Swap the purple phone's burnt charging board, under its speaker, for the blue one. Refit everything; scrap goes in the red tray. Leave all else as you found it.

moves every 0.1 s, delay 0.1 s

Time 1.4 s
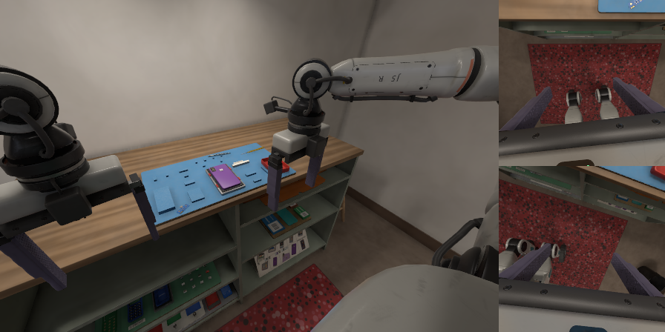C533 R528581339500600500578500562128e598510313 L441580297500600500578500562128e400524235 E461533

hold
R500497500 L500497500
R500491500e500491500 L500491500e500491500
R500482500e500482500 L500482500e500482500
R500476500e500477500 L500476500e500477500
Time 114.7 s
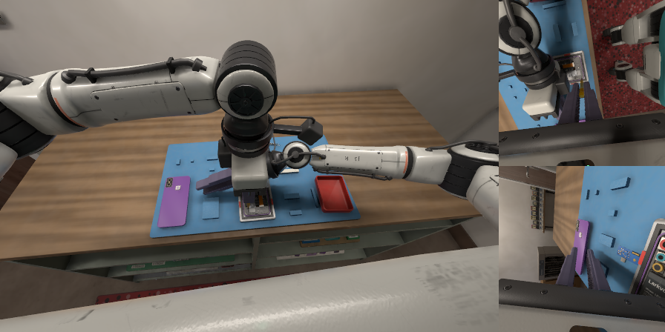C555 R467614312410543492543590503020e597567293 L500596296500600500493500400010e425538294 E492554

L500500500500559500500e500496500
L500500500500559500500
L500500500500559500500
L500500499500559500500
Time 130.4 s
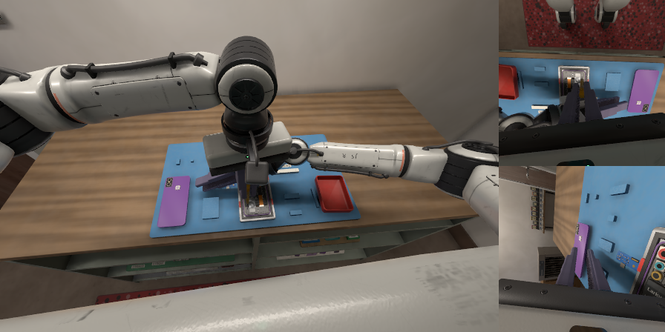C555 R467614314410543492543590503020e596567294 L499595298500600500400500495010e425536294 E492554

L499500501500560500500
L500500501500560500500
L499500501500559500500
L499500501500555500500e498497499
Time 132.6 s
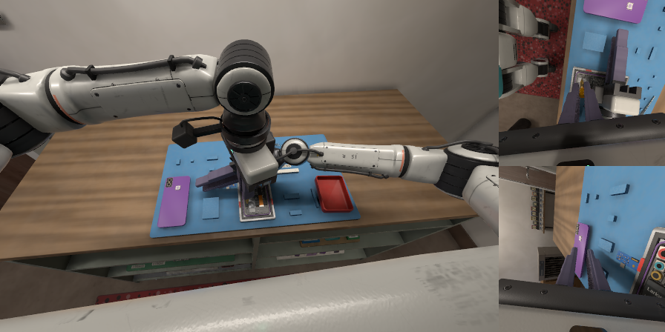C555 R467614314410543492543590503020e596568294 L499596299500600500460500592010e425537294 E492554

L500502499
L500504500
hold
hold
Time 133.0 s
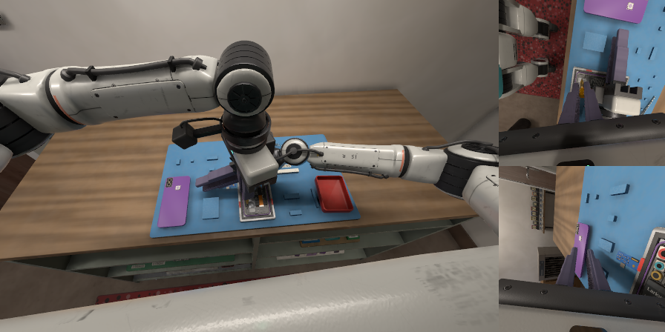C555 R467614314410543492543590503020e596568294 L499597299500600500460500592010e425537294 E492554

hold
L500501500500475500500
L501501500500450500500
L501501500500441500500
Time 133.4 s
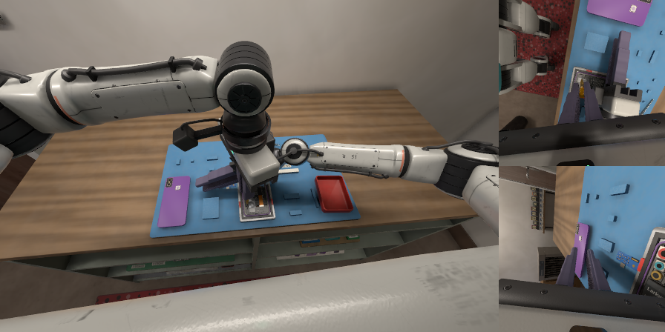C554 R467614314410543492543590503020e596568294 L499597299500600500447500585010e425537294 E492554

L501501500500441500500
L501501500500441500500e499500500
L501501500500441500500
L501501501500440500500
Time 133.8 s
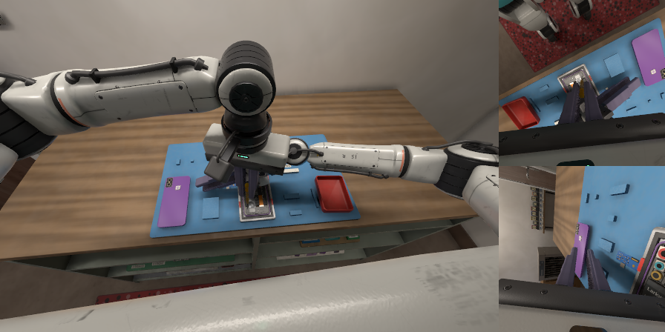C554 R467614314410543492543590503020e596568294 L499597299499600500401499512010e425538294 E492554

L501501501500440500500
L500501501500441500500e500500500
L500501501500441500500
L500501501500441500500
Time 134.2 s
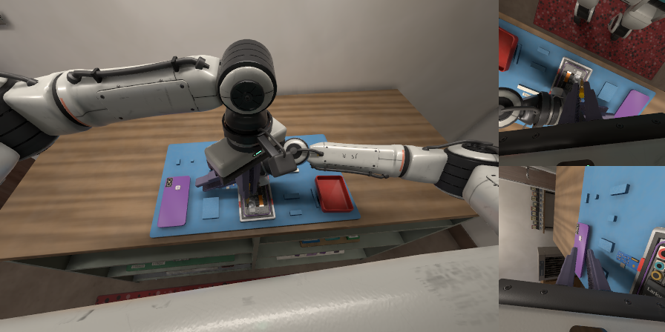C554 R467614314410543492543590503020e596568294 L500596299499600500429499430010e426538294 E492554

L500501500500441500500
L500501500500441500500
L499501500500441500500e498500499
L499501500500440500500
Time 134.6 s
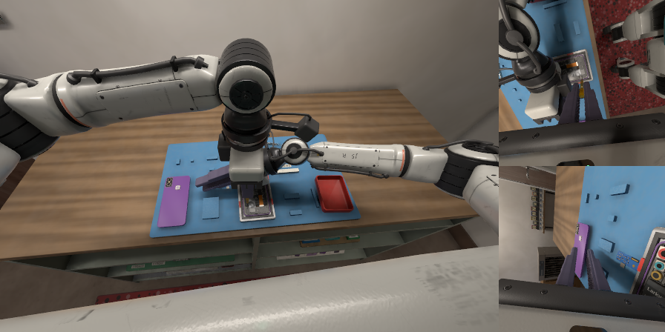C555 R467614314410543492543590503020e596568294 L499596299500600500510500401010e425539294 E492554

L499501500500440500500
L499501500500441500500
L499501500500441500500
L499501500500441499500e499500500
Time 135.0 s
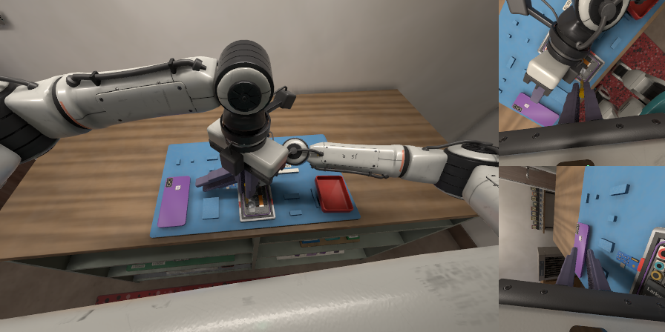C554 R467614314410543492543590503020e596568294 L499597300500600500584500446010e425540293 E492554

L500501499500441499500
L500501499500440500500
L500501499499440500500
L500501499499441499500
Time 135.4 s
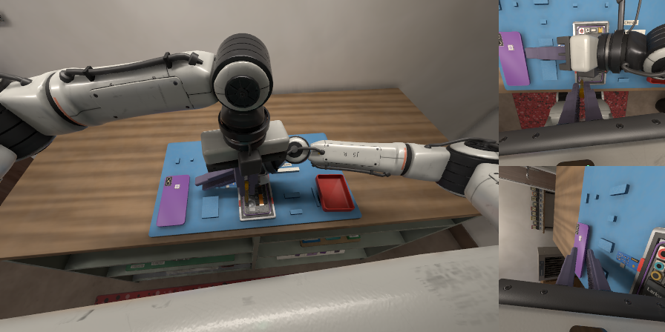C555 R467613314410543492543590503020e596567294 L499595299500600501595500533010e425539293 E492554

L500501500500445499500
L500501500500466500500
L501501500500488500500
hold
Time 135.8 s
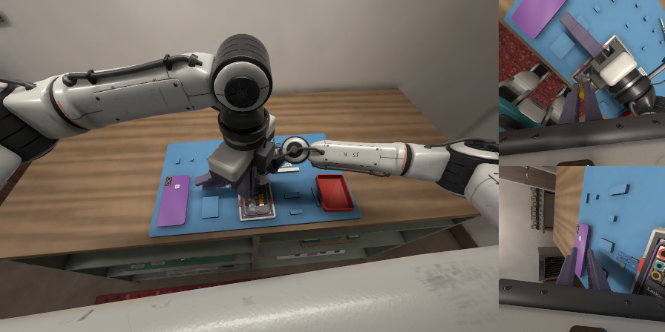C554 R467613314410543492543590503020e596567294 L499595299500600500548500588010e425540293 E492554

L500501500
hold
hold
hold
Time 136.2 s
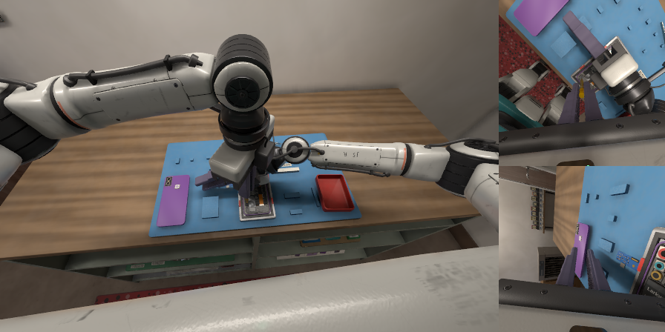C554 R467613314410543492543590503020e596567294 L499595299500600500546500589010e425540293 E492554

R500501500 L500500500
L500498500500505500500
L500498500500525500500
L500499501500547500500
L500500501500557500500
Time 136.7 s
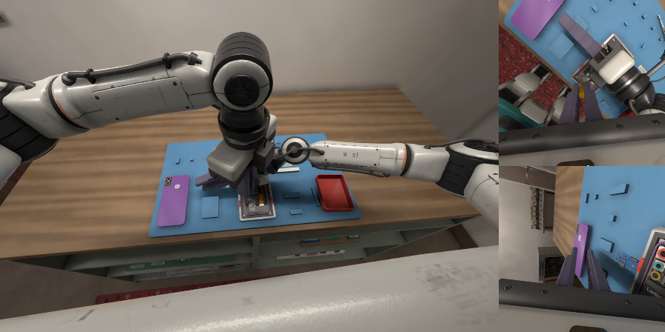C555 R467613314410543492543590503020e596567294 L499595299500600500560500580010e425540293 E492554

L500500501500559500500
L500500500500559500500
L501500500500559500500
L501500500501560500500e499496500
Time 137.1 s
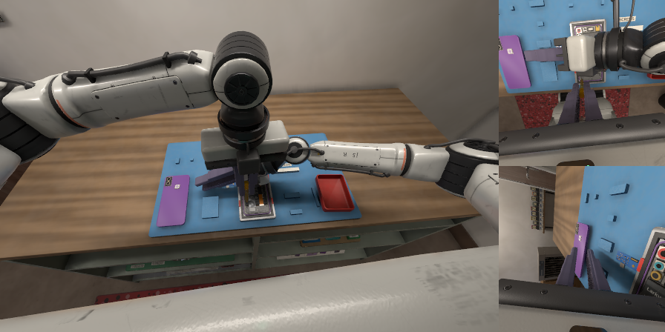C555 R467613314410543492543590503020e596567294 L499595299500600500600500505010e425540293 E492554

L501500500501560500500
L500500500500559500500
L500500500500559500500
L500500500500559500500
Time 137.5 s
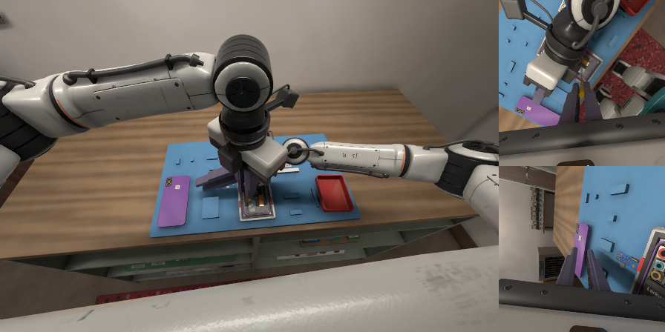C554 R467614314410543492543590503020e596567294 L499595299500600500566500425010e425540293 E492554

L500500500500559500500
L501500500500560500500
L501500500501560500500
L500500499501559500500e499496500
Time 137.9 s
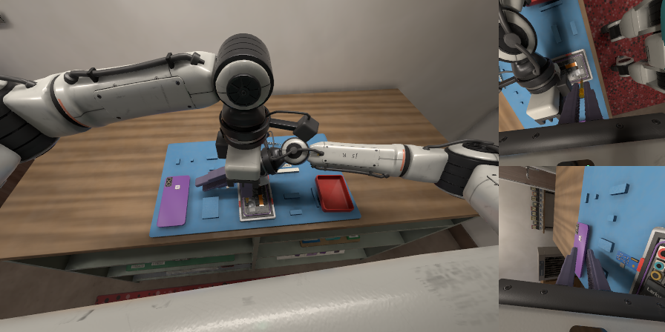C555 R467614314410543492543590503020e596567294 L499595299500600499482499402010e425540294 E492554

L500500499500559500500
L500500500500559500500
L500500500500559500500
L499500500500560500500
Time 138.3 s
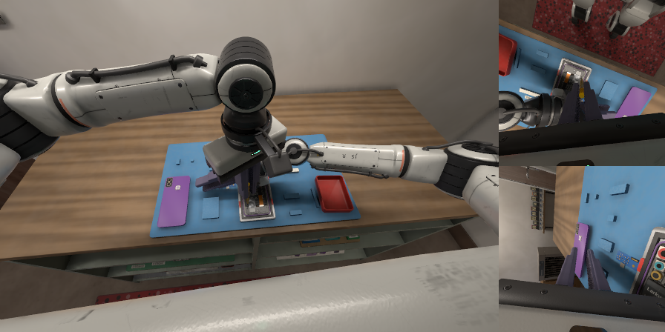C554 R467614314410543492543590503020e596568294 L499596299500600500412500452010e425539294 E492554

L499500500500560500500
L500500500500559500500
L500500500500559500500
L500500500500559499500
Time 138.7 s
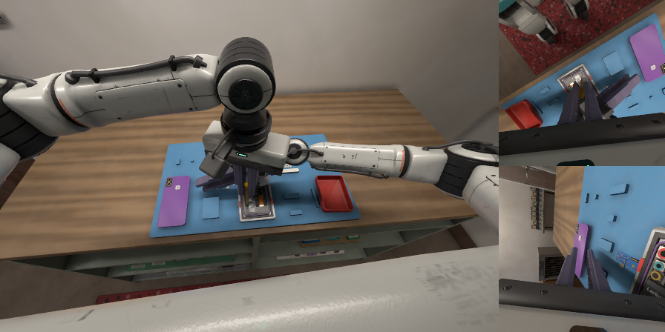C555 R467614314410543492543590503020e596568294 L499596299499600500408499539010e425539294 E492554

L499500500500555499500
L499502500500534500500
L500504500500512500500
L501503500500502500500
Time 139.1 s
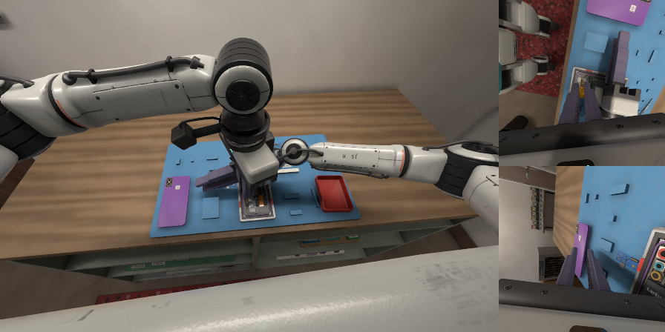C555 R467614314410543492543590503020e596568294 L499596299500600500459500591010e425539293 E492554

hold
hold
R500499500 L500501500500475500500
L500501500500450500500
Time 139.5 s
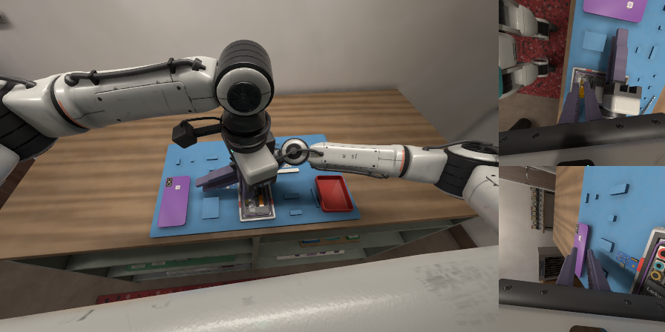C554 R467614314410543492543590503020e596568294 L499596299500600500460500592010e425539294 E492554

L501501500500441500500
L501501500500440500500
L501501500500440500500
L501501500500440500500
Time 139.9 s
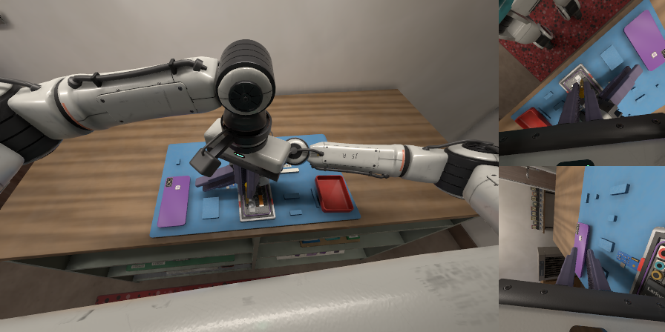C554 R467614314410543492543590503020e596568294 L499596299499600500406499534010e426541294 E492554

L501501500500440500500e500500500
L501501501500440499500
L500501501500440499500
L500501500500441500500e499499500
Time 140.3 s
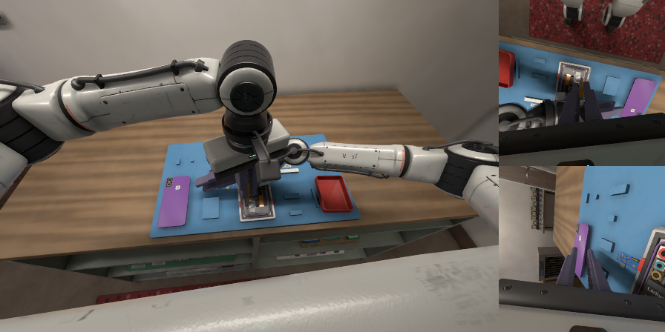C554 R467614314410543492543590503020e596568294 L499597299500600500421500438010e426542293 E492554

L500501500500441500500e498489500
L500501500499441500500
L500501500499441500500e498497500
L499501500500441500500
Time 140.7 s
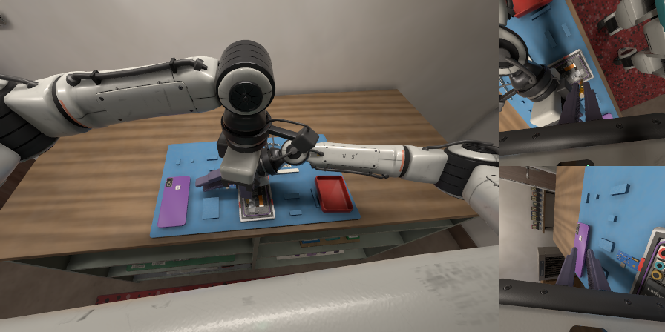C554 R467614314410543492543590503020e596568294 L499597299500600500488500401010e425539294 E492554

L499501500500441500500
L499501500500440500500
L500501500499440500500
L500501500499441500500
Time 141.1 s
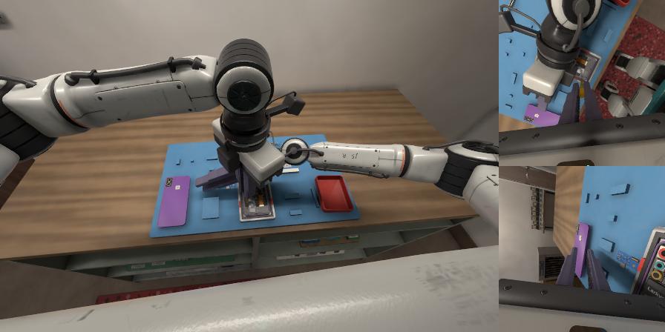C554 R467614314410543492543590503020e596568294 L499596299500600500570500429010e425539294 E492554

L500501500500441499500e499501499
L500501499500441499500
L500501499500441500500
L500501499500441500500
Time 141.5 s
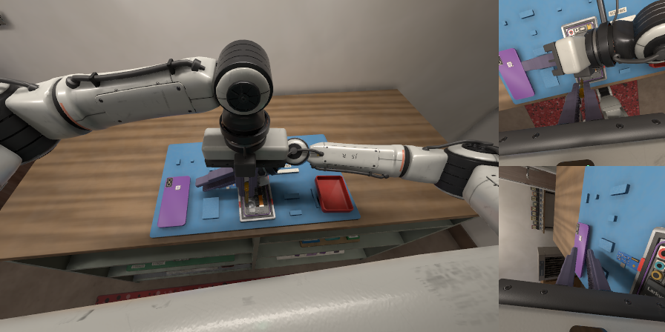C554 R467614314410543492543590503020e596568294 L499597299500600500599500510010e425541293 E492554

L500501499500440500500
L500501499500444499500e500500500
L500501500500466499500
L500501500500488500500
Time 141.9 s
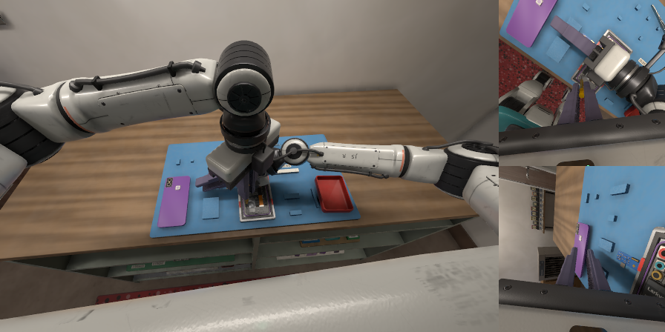C554 R467614314410543492543590503020e596568294 L499596299500600501555500583010e425541293 E492554

hold
hold
hold
L500499500
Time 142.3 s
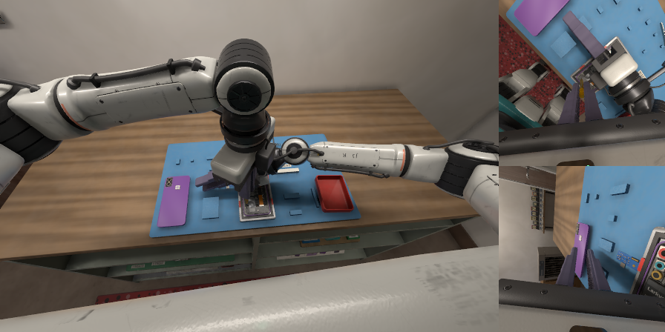C554 R467614314410543492543590503020e596567294 L499596299500600501546500589010e425541293 E492554

L499497500500505500500
L499497500500526500500
L500499500500548500500
L500500501500557500500
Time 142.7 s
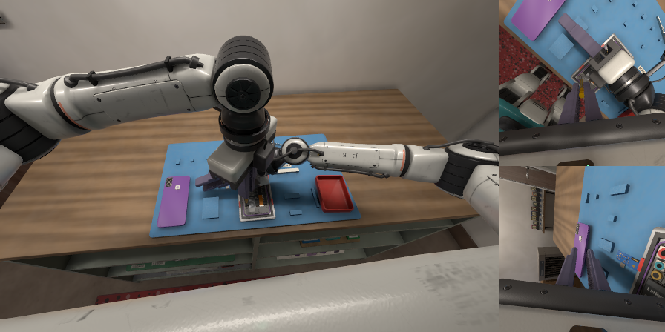C555 R467614314410543492543590503020e596567294 L499595299500600501560500580010e425540293 E492554

L500500501500559500500
L500500500500559500500
L501500500500559500500
L501500500500559500500
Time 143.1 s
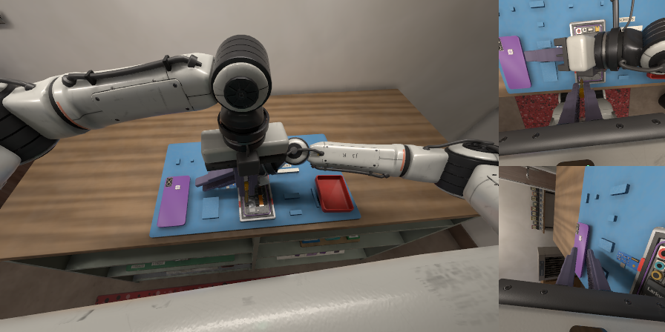C555 R467614314410543492543590503020e596567294 L499595299501600500600499494010e425540293 E492554

L500500500500559500500e501495500
L500500500500559500500
L500500500500560500500
L500500500501560500500
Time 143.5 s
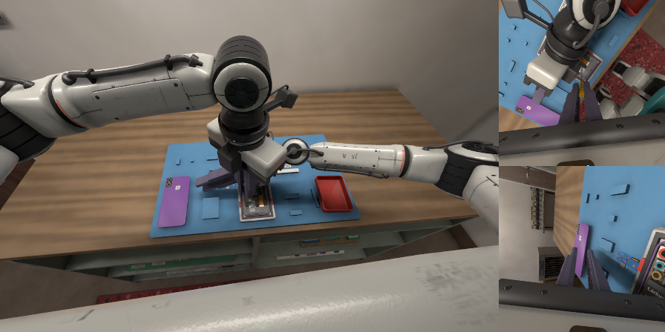C555 R467614314410543492543590503020e596568294 L499596299501600500566499425010e424539293 E492554

L500500500501559500500
L500500500500559500500
L500500500500559500500
L500500500501559500500e500495500
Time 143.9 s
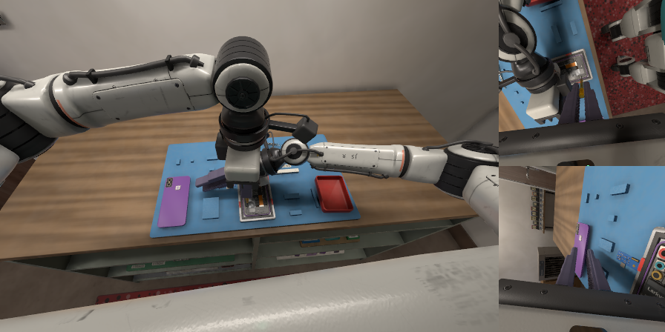C554 R467614314410543492543590503020e596568294 L499596299500600499482499402010e425539293 E492554

L500500500501560500500
L500500500500560500500
L500500500500559500500
L500500500500559500500
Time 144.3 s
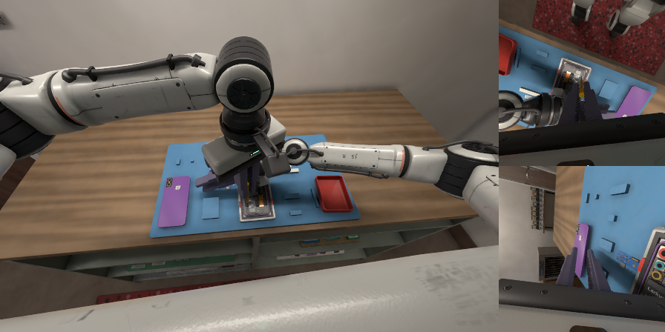C554 R467614314410543492543590503020e596568294 L499596299500600500412500453010e425538294 E492554

L500500500500559500500
L500500500500559500500
L500500500500559500500
L500500500500560500500e498496500
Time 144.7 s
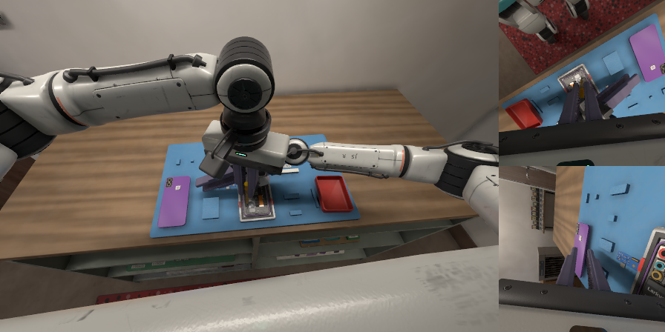C555 R467614314410543492543590503020e596568294 L499596299500600500408500539010e425538294 E492554

L501500500500556500500
L500502500500534500500
L500504500500512500500
hold
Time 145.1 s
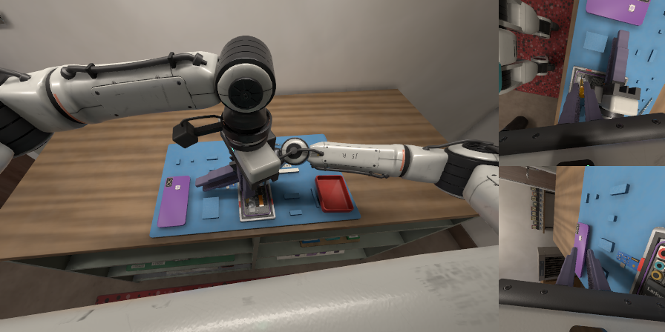C555 R467614314410543492543590503020e596567294 L499596299499600500459500591010e425537294 E492554

hold
hold
L500501500500474500500
L500501500500449500500
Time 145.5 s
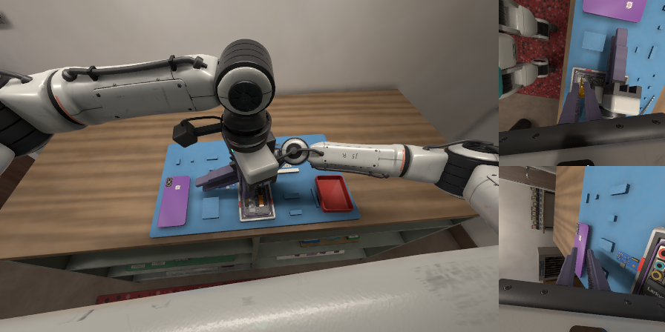C554 R467614314410543492543590503020e596567294 L499596299499600500461499592010e425537294 E492554

L500501500500441500500
L500501500500441500500
L500501500500440500500e500500500
L501501500500440500500
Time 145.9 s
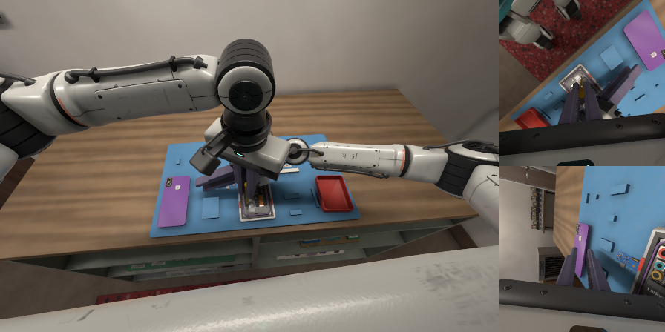C554 R467614314410543492543590503020e596567294 L499596299499600500406499535010e425539294 E492554

L501501500500440500500
L501501500500440499500
L500501500500439499500
L500501500500439500500e500499500
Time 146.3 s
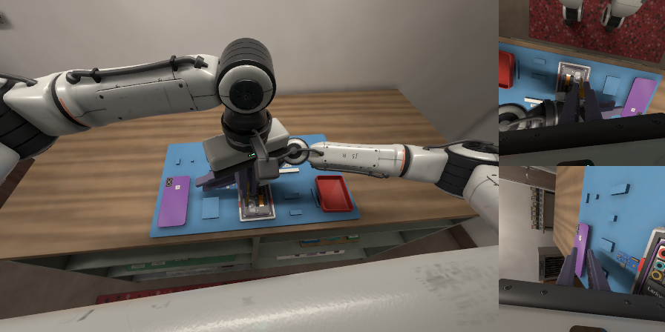C554 R467614314410543492543590503020e596567294 L499596299500600500414500448010e425539294 E492554

L500501500500440500500
L500501500500440500500
L500501500500440500500
L500501500499440500500
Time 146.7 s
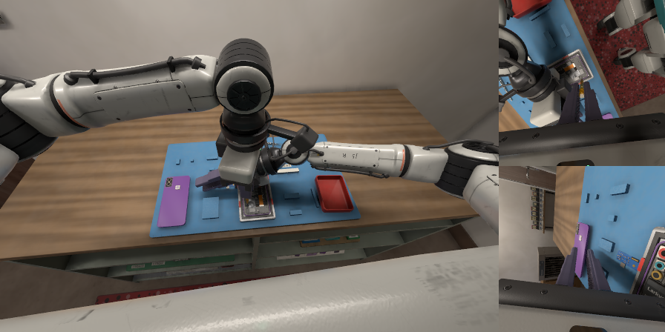C554 R467614314410543492543590503020e596567294 L499596299500600500487500401010e425539294 E492554

L500501500499440500500
L500501500500440500500
L500501500500440500500
L500501500500440499500e499501499
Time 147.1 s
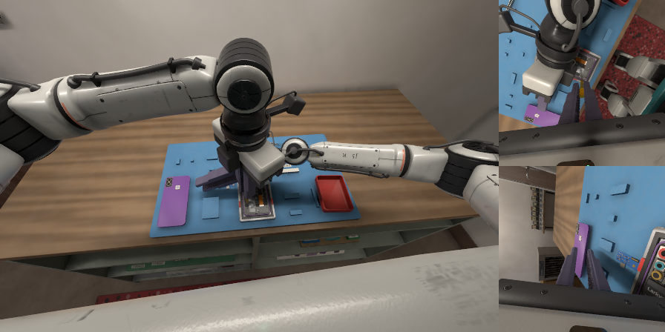C555 R467614314410543492543590503020e596567294 L499596299500600500570500428010e425541293 E492554

L500501500500440499500
L500501500500440500500
L500501500500440500500
L500501500500440499500e498491500
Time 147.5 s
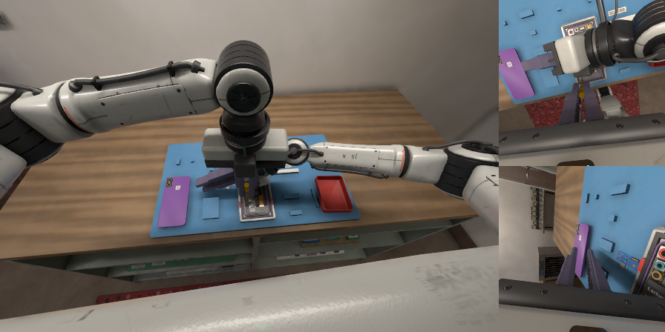C554 R467614314410543492543590503020e596568294 L499597299500600500599500510010e425542293 E492554

L500501500500441499500e498485501
L500501500500445500500
L500501500500465500500
L500501500
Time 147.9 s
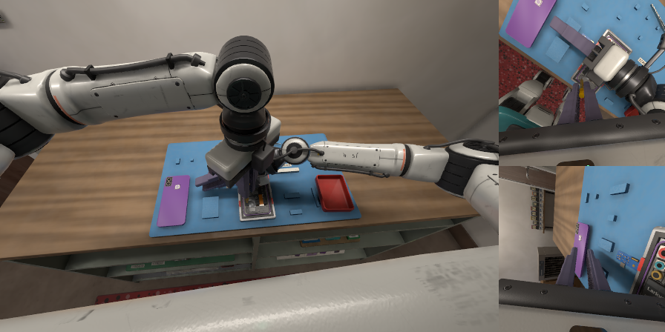C554 R467613314410543492543590503020e596567294 L499595299500600501556500583010e425538294 E492554

L500501500500498499500
hold
hold
hold
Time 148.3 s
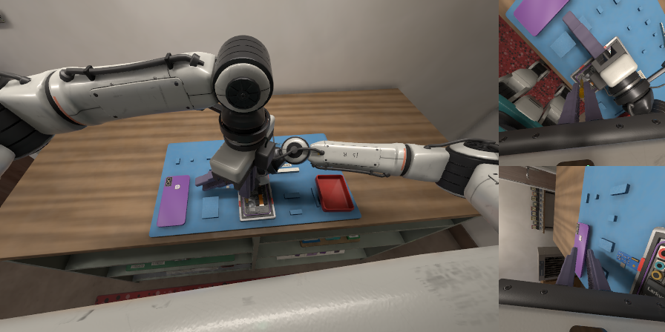C554 R467613314410543492543590503020e596567294 L499595299500600501546499589010e425538294 E492554

L500499500
L500497500500505500500
L500497501500526500500
L500498500500548500500
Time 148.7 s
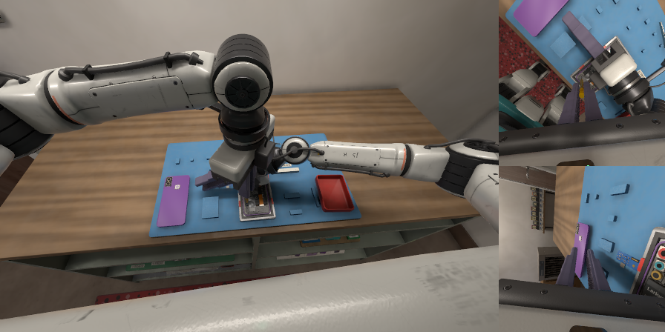C555 R467613314410543492543590503020e596567294 L499595299500600500548499588010e424538293 E492554

L500500500500557500500
L500500500500559500500e501497500
L500500500500559500500
L500500500500559500500
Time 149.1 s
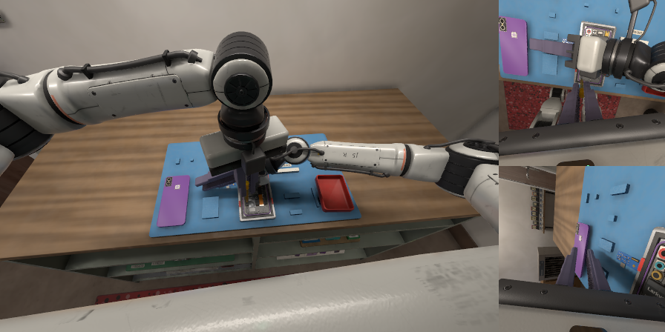C555 R467614314410543492543590503020e596567294 L499595299501600500599499516010e424538293 E492554

L500501500500559500500
L501500500501559500500
L501500500501560500500
L500500500500560500500e501496500
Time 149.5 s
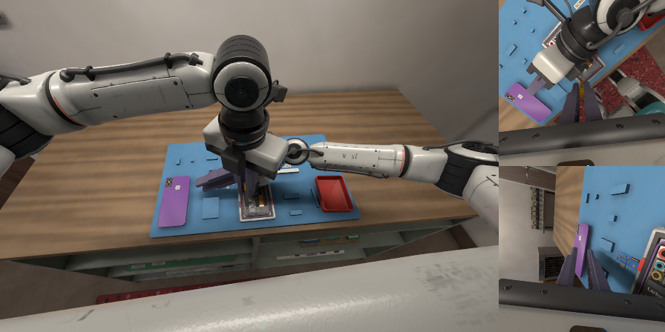C555 R467614314410543492543590503020e596568294 L499596299501600500574500433010e424538293 E492554

L500500500500559500500
L500500500501559500500
L500500500501559500500
L500500500500559500500
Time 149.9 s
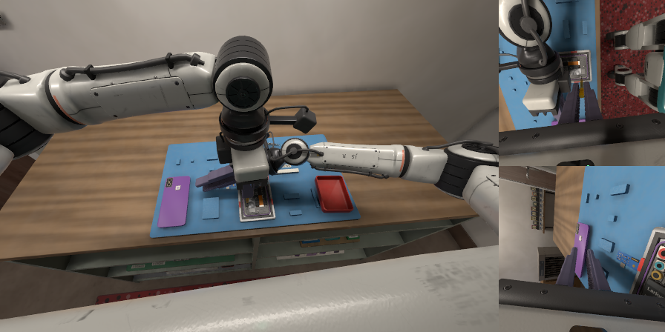C555 R467614314410543492543590503020e596568294 L499596299500600500493500400010e425538293 E492554

L500500500500559500500
L500500500500560500500
L500500500500560500500e501496500
L500500500500559500500
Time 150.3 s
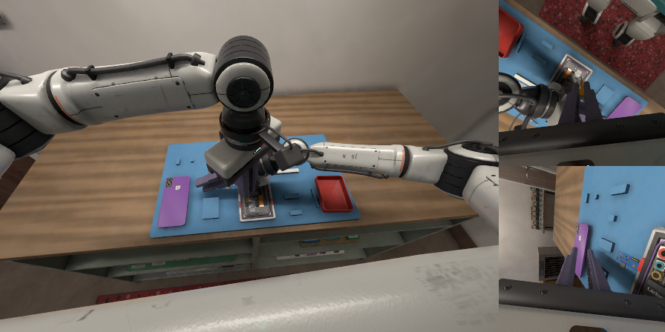C555 R467614314410543492543590503020e596568294 L499596299500600499425500434010e425538294 E492554

L500500500501559500500
L500500500501559500500
L500500500500559500500
L500500500500559500500
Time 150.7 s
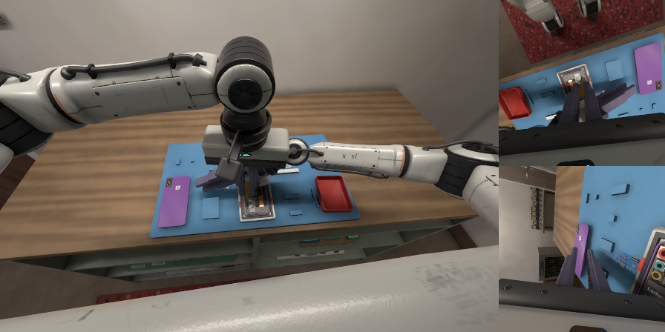C555 R467614314410543492543590503020e596568294 L499596299499600500402499518010e425537294 E492554

L500500500500559500500
L500500500500556500500
L500502500500535500500
L500504500500512500500e500499500
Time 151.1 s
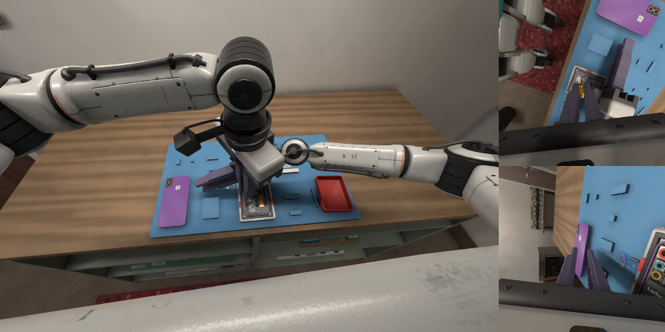C555 R467614314410543492543590503020e596568294 L499596299500600501451499587010e425537294 E492554

Le499498500
L500501500
hold
hold
